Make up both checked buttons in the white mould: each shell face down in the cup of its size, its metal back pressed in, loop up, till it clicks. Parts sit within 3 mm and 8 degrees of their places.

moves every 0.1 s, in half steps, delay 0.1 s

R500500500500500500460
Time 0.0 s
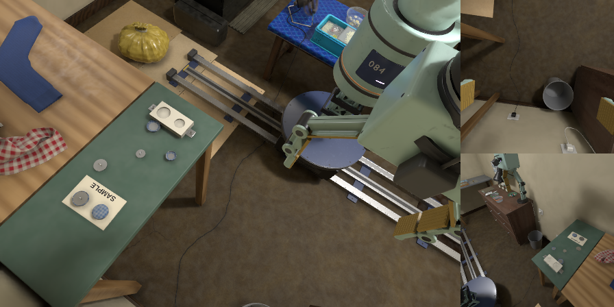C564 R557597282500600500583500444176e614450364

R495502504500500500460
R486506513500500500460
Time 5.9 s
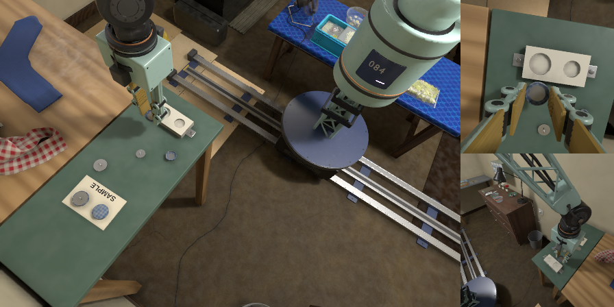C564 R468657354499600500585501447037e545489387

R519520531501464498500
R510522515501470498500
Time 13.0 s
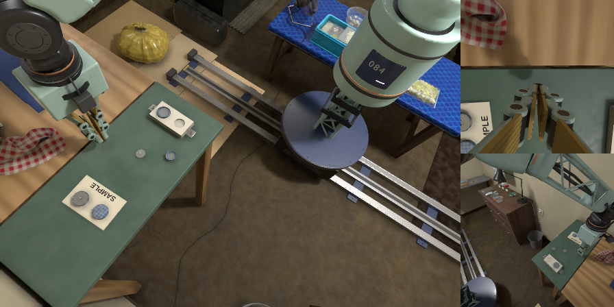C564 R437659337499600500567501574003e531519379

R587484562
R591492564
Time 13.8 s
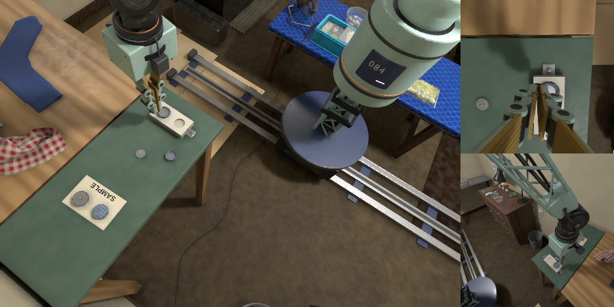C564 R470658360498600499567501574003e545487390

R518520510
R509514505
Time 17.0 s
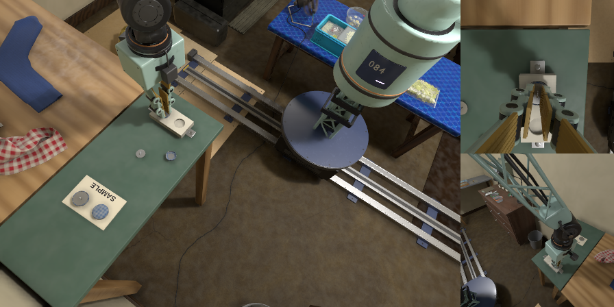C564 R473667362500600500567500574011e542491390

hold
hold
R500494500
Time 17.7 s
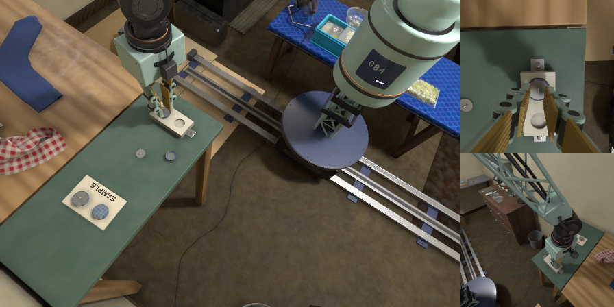C564 R473662361500600500570500572030e544489390

R520472426500532500500
R523490408500534500500
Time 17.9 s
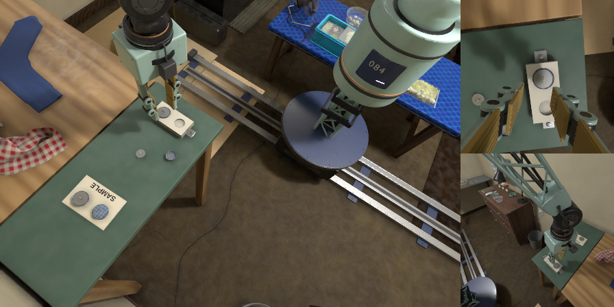C564 R475657355500600500577500564045e547485389

R524498406500534500500
R521508416498532499500
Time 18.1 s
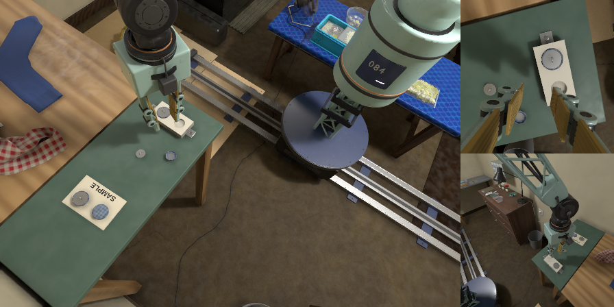C564 R478656345500600500584500554045e550486383

R518516426498532499500
R516524447498532499500
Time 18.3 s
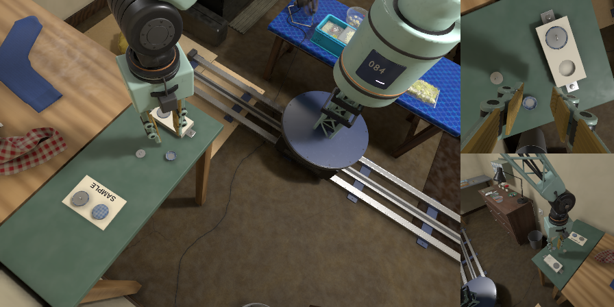C564 R480657337500600501590500543045e552487378

R510528462498532499500
R504526480497526501500
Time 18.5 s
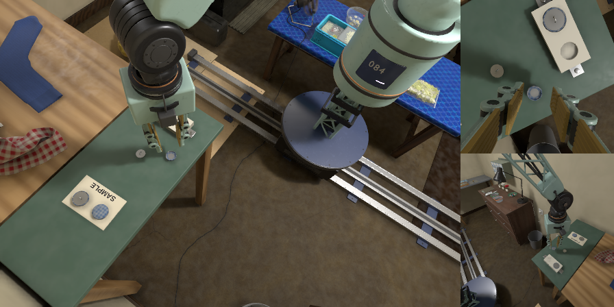C564 R481659332500600501595500532045e552490373

R503518490497518501500
R502508496497510501500
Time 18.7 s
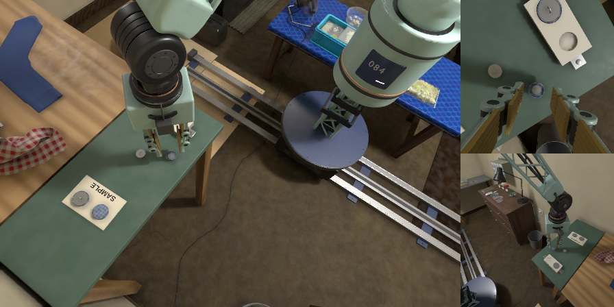C564 R481662330500600501597500524045e551492371

hold
hold
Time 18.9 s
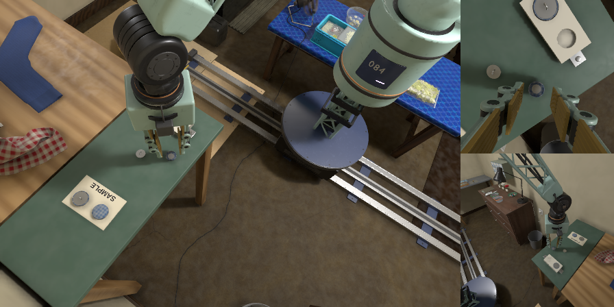C564 R481663330500600500598500521045e551492371

hold
R500510500
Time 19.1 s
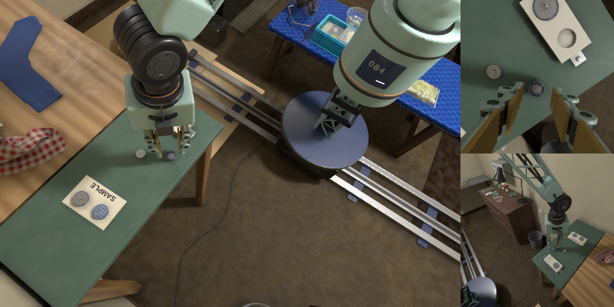C564 R481662330500600500598500521045e551492371

R500522500
R498534499
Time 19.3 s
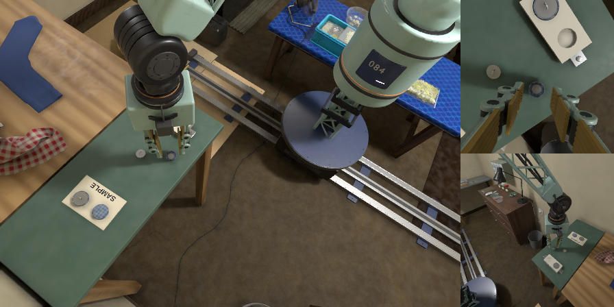C564 R481664330500600500598500521045e551492371

R498534499
R498528499
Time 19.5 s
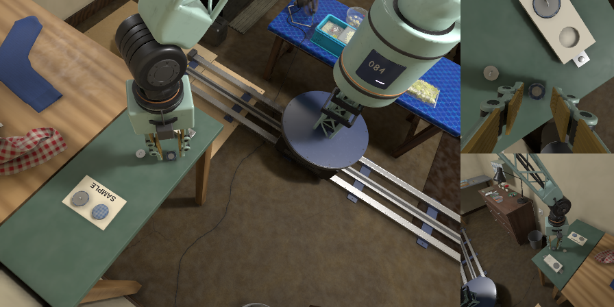C564 R481666330500600500598500521045e550495370

R500520500
hold
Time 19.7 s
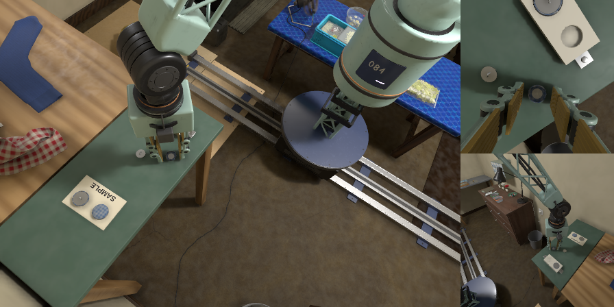C564 R481670329500600500598500521045e548497370

R500502500
hold
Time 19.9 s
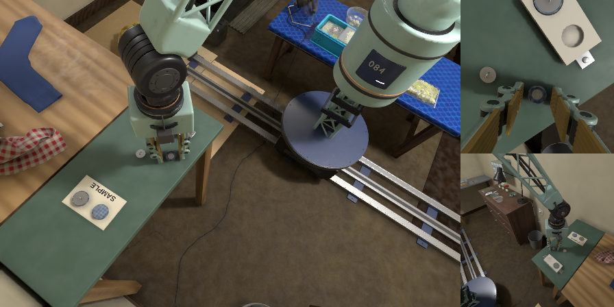C564 R481671329500600500598500521045e548497370

hold
R501500498500500500481
hold
R500500500
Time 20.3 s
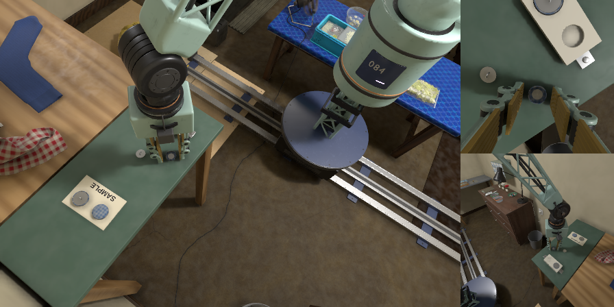C564 R481671329500600500598500521045e548497370

hold
hold
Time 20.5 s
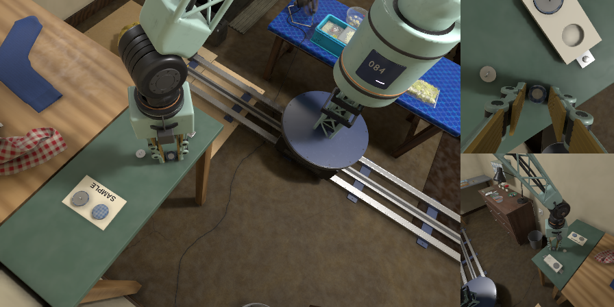C564 R481671329500600500598500521031e548497369

hold
R500494500
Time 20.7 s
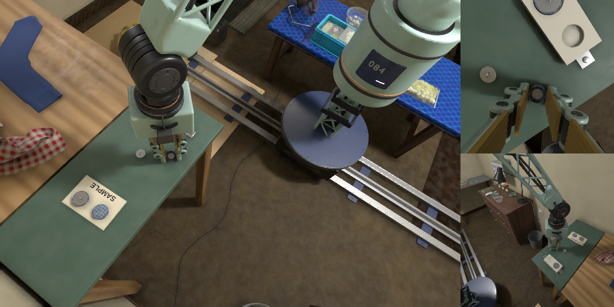C564 R481671329500600500598500521028e548497370

R500482500
R502458505500504500500
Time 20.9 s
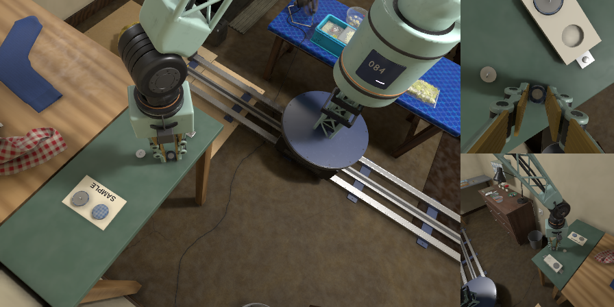C564 R481670329500600500598500521028e548497370

R504434514500512500500
R507432538500522500500
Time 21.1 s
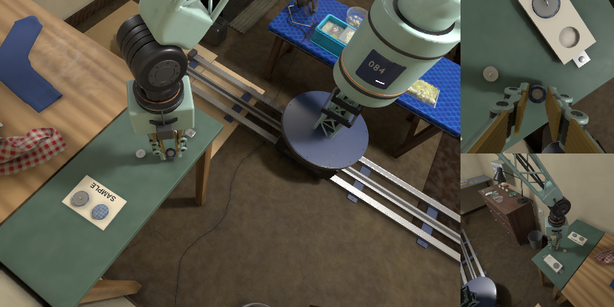C564 R481665330500600500598500519028e550495371

R510450569501526498500
R513480592501530498500
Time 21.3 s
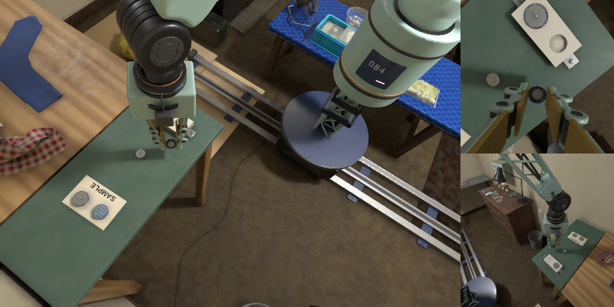C564 R482659333499600500599501513028e552489374

R513500589501530498500
R512512570501530498500
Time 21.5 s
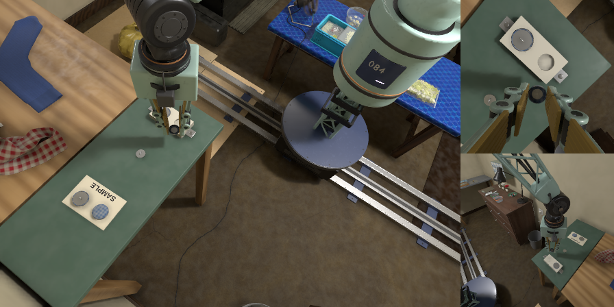C564 R484656344499600499600501500028e553484380

R508522548502530496500
R504522530503526499500
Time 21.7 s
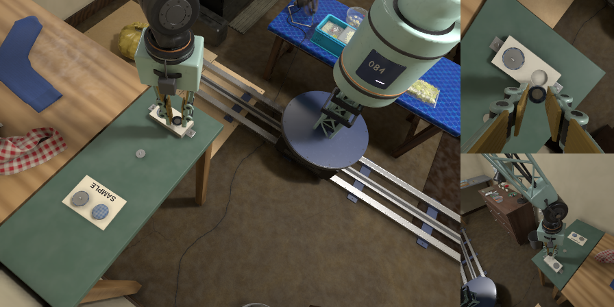C564 R485658351499600499599500489028e553482384

R501516514503520499500
R503508506503514499500
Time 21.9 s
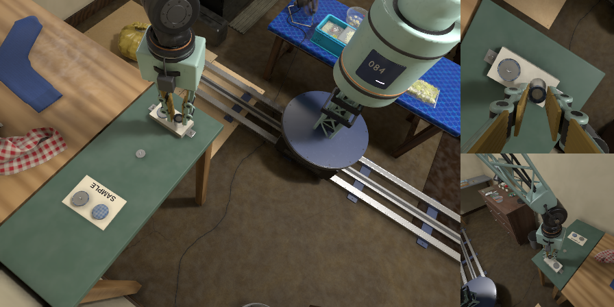C564 R485660353500600499598500480028e551483385

R501504503
hold
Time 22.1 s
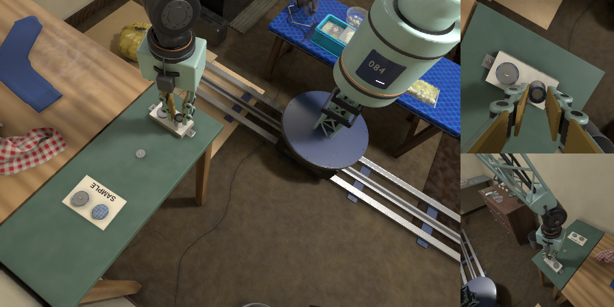C564 R485661354500600500597500476028e551483385

hold
hold
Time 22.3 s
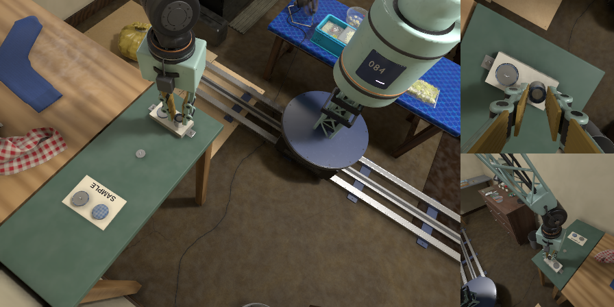C564 R485661354500600500597500476028e551483385

R500510500
R500520500
R500526500
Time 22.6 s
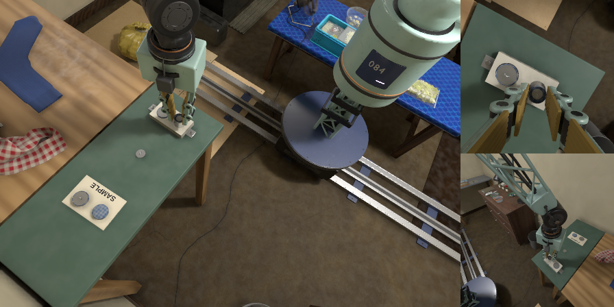C564 R485661354500600500597500476028e551484385

R500524500
R500518500
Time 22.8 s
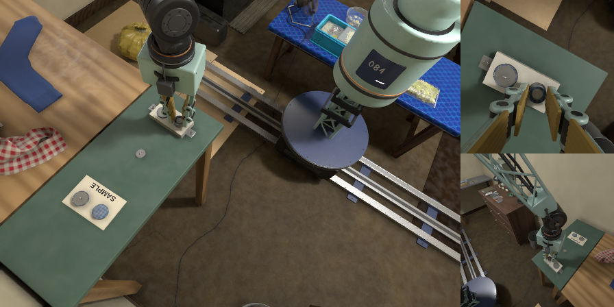C564 R485664354500600500597500476028e549486384

R500516500500500500508
R500508500
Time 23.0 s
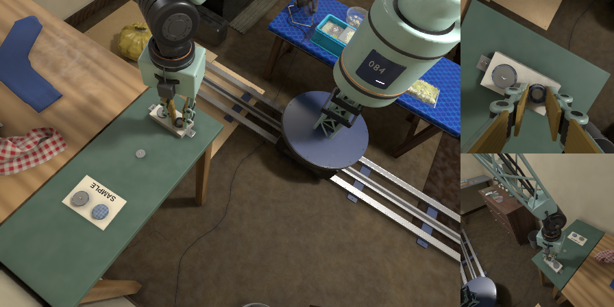C564 R485666354500600500597500476028e548487384

hold
hold
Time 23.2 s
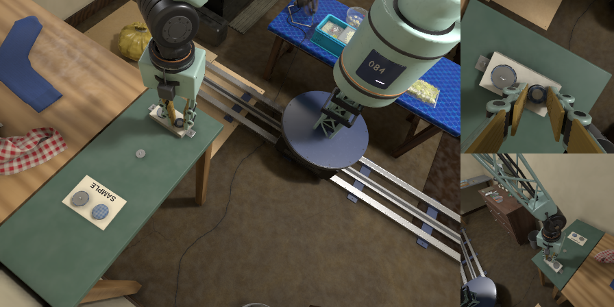C564 R485667354500600500597500476034e548487384

hold
hold
R500490500
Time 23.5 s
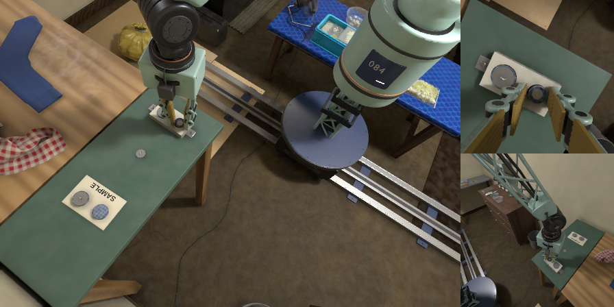C564 R485667354500600500597500476036e548487384

R496474498500500500494
R485450485
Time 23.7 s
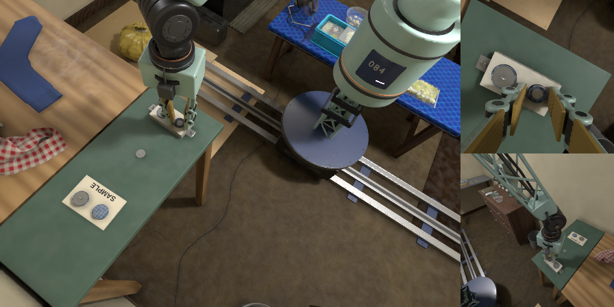C564 R485667354500600500597500476036e548487384

R467440468
R446454445
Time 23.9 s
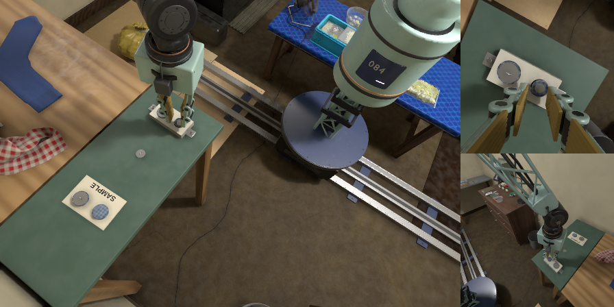C564 R483660352500600500597500476030e550485384

R428480431
R419504423
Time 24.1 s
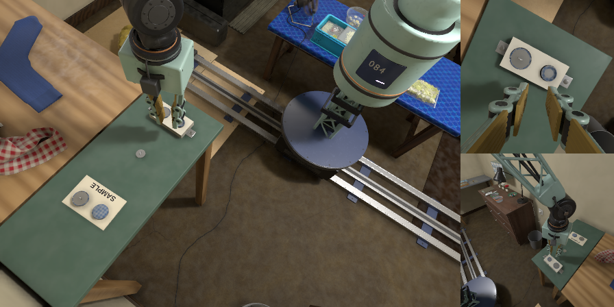C564 R477656346500600500597500476030e551485383

R425512429
R439522441
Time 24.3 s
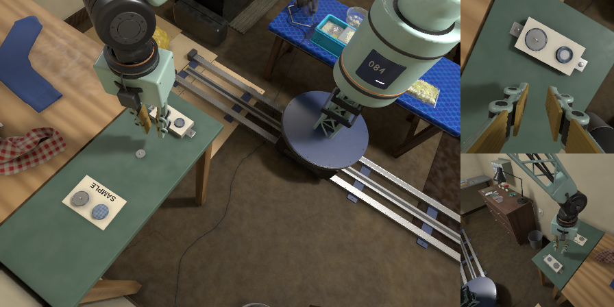C564 R471656340501600501597499476030e547491379

R456532455
R473532474
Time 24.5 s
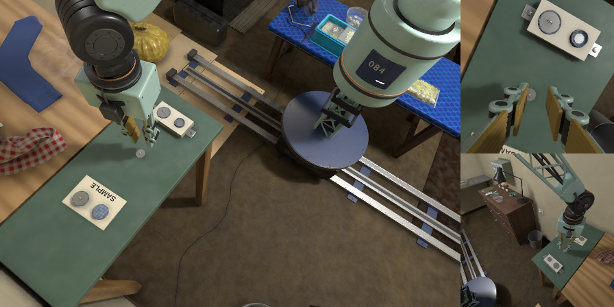C564 R463659333502600501597498476030e544499376

R484524487
R493512496
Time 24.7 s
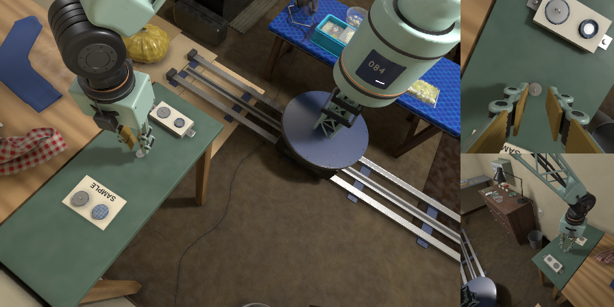C564 R461662330502600501597499476030e542503373

hold
hold
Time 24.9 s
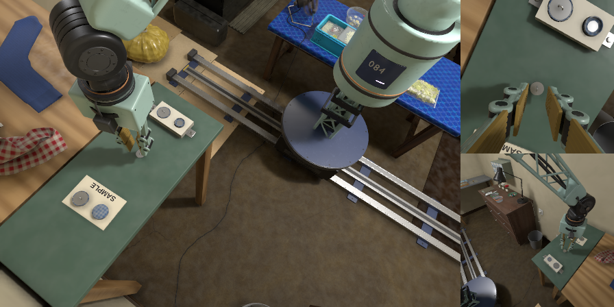C564 R460663330501600501597499476030e541505373

hold
R502510501499500502485
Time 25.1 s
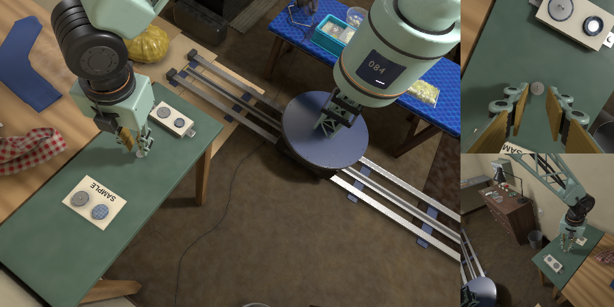C564 R460663330500600500597500476030e541504373

R502522501
R502532501500500500500
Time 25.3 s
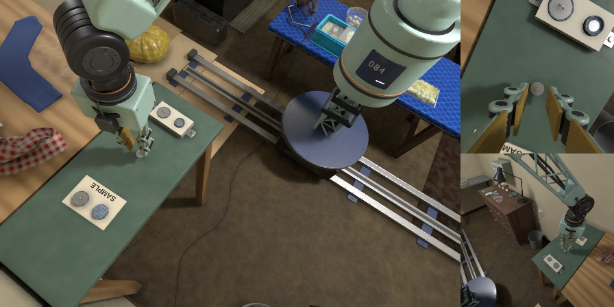C564 R461664330500600500597500476026e541504373

R499534502
R499528502
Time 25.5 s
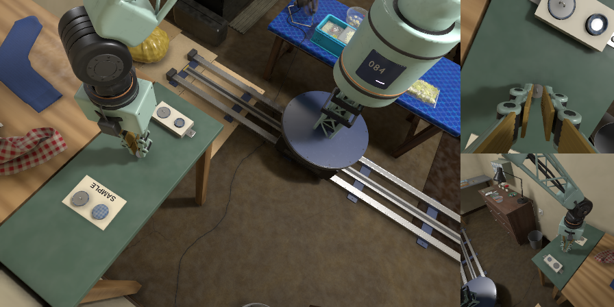C564 R461667330500600500597500476015e540506373

R500518500
hold
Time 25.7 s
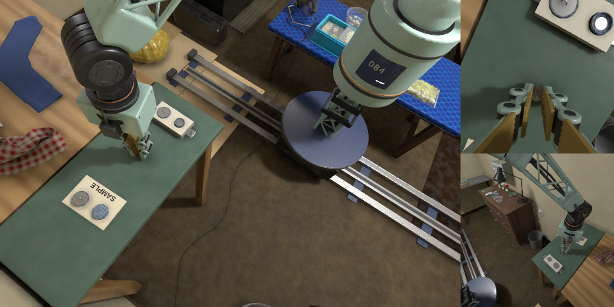C564 R461670330500600500597500476015e539508372

R500502500
hold
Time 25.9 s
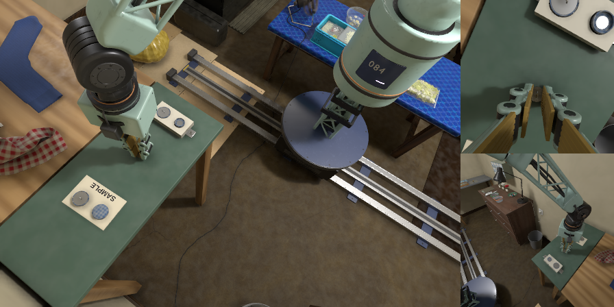C564 R461670330500600500597500476015e539509372

hold
R500500500500500500485
hold
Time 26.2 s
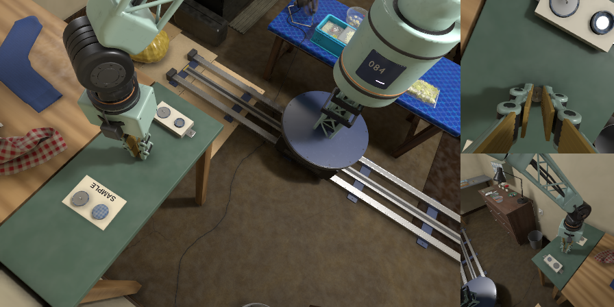C564 R461671330500600500597500476015e539508372

hold
hold
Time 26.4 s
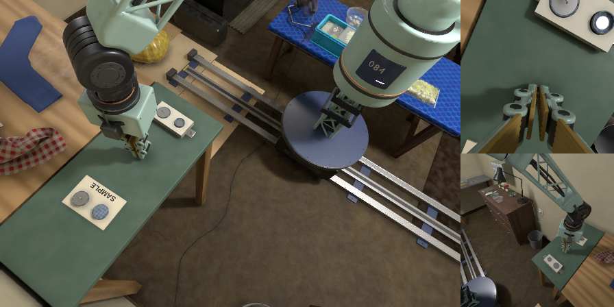C564 R461671330500600500597500476003e539508372

hold
hold
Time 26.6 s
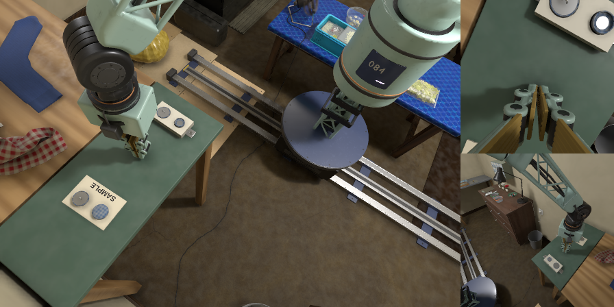C564 R461671330500600500597500476003e539508372

R500494500
R500484500
R504462502
